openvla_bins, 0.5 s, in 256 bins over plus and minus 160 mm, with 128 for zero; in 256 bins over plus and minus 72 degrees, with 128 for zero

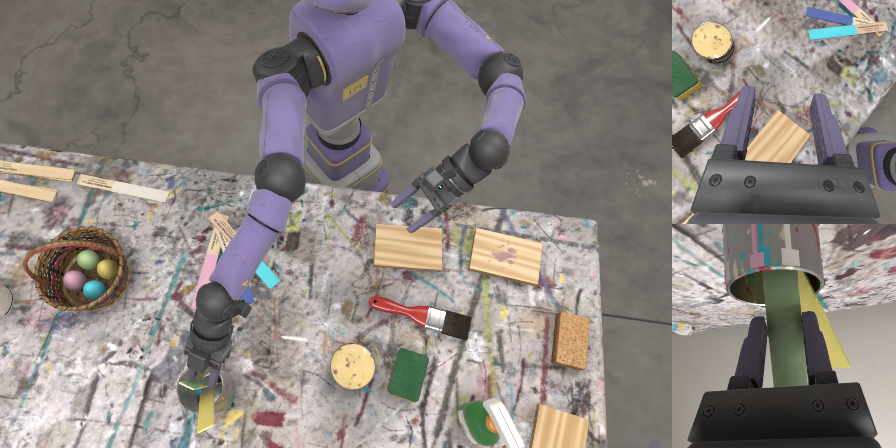R -237 271 913, -25 82 51, 92 37 -15, 28. L 124 -17 903, -71 58 41, -48 -81 33, 44. Camera 1113, -1 -37 -93

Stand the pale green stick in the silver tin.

128 129 130 129 129 128 1 128 128 128 128 128 128 165
